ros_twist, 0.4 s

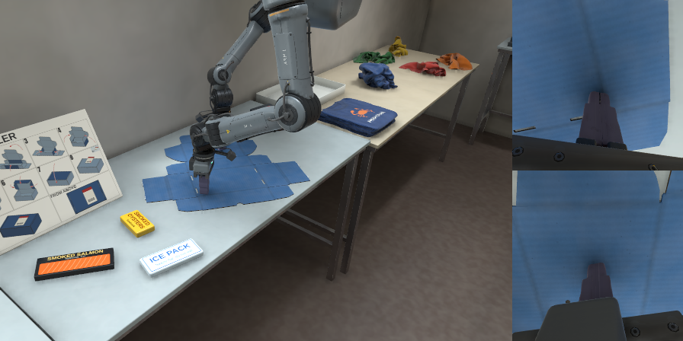R 359 -85 18, 0 0 -100, -79 62 0, 0. L 258 221 19, 0 0 -100, -31 95 0, 0. Base. Camera -369 1272 818, 34 -79 -51, -91 -42 5

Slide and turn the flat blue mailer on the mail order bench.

right_twist: {linear: {x: 0.000, y: 0.000, z: -0.010}, angular: {x: 0.00, y: 0.00, z: 0.00}}
right_gripper: {position: 0.004}
left_twist: {linear: {x: 0.000, y: 0.001, z: -0.009}, angular: {x: 0.00, y: 0.00, z: 0.00}}
left_gripper: {position: 0.005}
cmd_vel: {linear: {x: 0.000, y: 0.000}, angular: {z: 0.000}}
